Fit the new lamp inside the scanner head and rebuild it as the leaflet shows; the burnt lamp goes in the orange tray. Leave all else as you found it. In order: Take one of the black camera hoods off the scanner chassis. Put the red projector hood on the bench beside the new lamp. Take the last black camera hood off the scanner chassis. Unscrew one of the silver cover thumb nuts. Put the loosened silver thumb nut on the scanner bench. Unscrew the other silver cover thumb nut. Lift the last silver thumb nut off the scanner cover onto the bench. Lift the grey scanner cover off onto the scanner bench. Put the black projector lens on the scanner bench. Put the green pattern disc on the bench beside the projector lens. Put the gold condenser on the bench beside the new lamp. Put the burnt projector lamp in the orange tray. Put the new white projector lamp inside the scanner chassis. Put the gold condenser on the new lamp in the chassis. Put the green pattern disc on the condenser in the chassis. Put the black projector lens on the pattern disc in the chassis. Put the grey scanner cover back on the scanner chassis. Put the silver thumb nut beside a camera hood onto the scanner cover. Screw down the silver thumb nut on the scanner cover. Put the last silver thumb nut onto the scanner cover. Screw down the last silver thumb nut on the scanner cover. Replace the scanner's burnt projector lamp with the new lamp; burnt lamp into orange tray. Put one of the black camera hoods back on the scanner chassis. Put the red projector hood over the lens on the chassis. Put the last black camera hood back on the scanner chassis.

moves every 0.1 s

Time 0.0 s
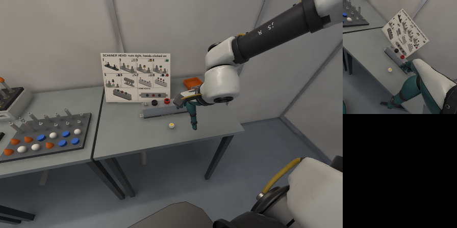C546 R512599341500600500457500590096t515488623i521606624m504606625r487607622l472604602e570493292 E475544

R499499499
R498496499e504500501
R498490499e502493500
R499482498e501484499
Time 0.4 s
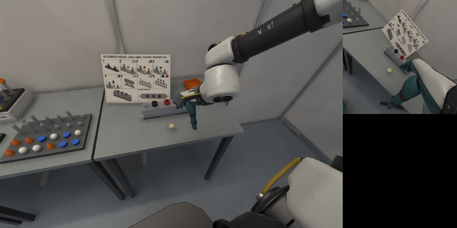C546 R512598341500600500457500590096t515488623i521606624m504606625r487607622l472604602e569493292 E475544

R499475498e503480499
R499471499e508479498
R499472499e508481498
R499476499e504480500
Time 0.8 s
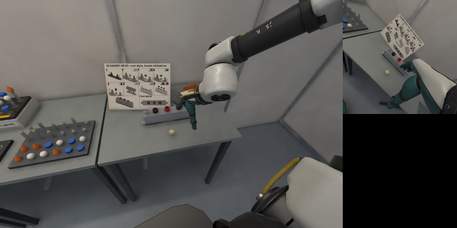C545 R511597343500600500457500590096t515488623i521606624m504606625r487607622l472604602e569494293 E475544

R499478499e502480500
R499478500e502480501
R498478500e501479501
R498480499e500480502
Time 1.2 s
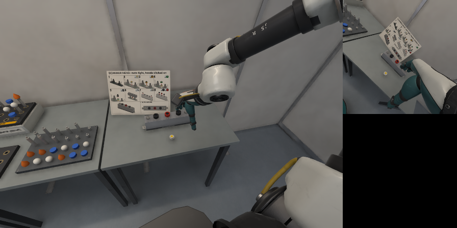C544 R510598345500600500457500590096t515488623i521606624m504606625r487607622l472604602e568494295 E475544

R499484499e496480504
R499491499e494485505
Re497494503
hold
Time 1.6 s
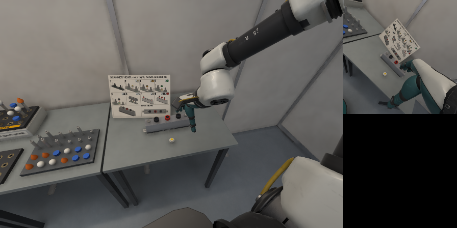C544 R510600345500600499457500590096t515488623i521606624m504606625r487607622l472604602e564492296 E475543

hold
hold
hold
B500498503
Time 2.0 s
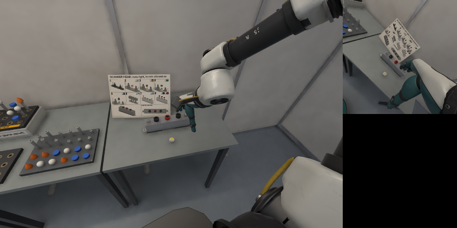C544 R510600345500600500457500590096t515488623i521606624m504606625r487607622l472604602e564492296 E475544

B499493510
B499486519
B499478527
B498472535
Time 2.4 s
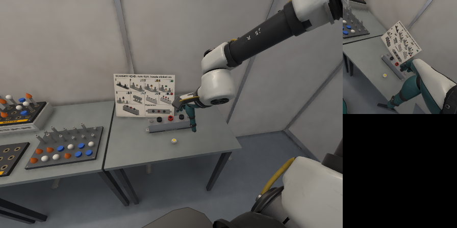C544 R511600346500600500457500590096t515488623i521606624m504606625r487607622l472604602e566493295 E475544

B498467543
B498463549
B498459554
B498457557
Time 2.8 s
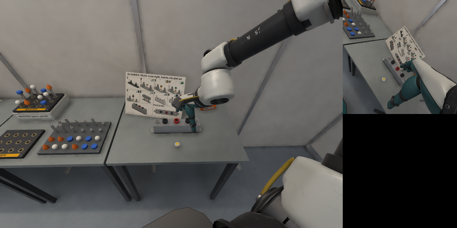C544 R510600345500600500457500590096t515488623i521606624m504606625r487607622l472604602e564493294 E475544

B498455559
B498453560
B498454559
B498456557
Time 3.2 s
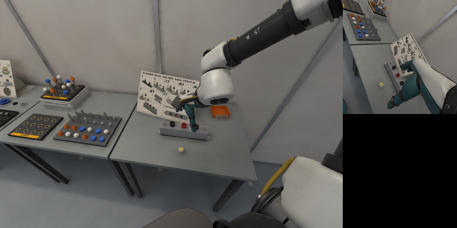C544 R510600345500600500457500590096t515488623i521606624m504606625r487607622l472604602e563492294 E475544

B499459554
B499463549
B498467543
B498472537
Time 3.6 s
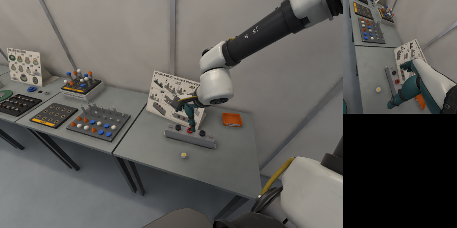C544 R509600345500600499457500590096t515488623i521606624m504606625r487607622l472604602e562491294 E475544

B498479528
B499484520
B499491511
hold
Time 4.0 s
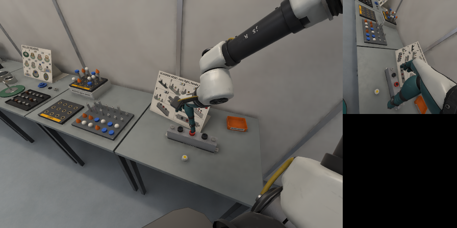C544 R509600345500600499457500590096t515488623i521606624m504606625r487607622l472604602e562491295 E475544

hold
hold
hold
hold
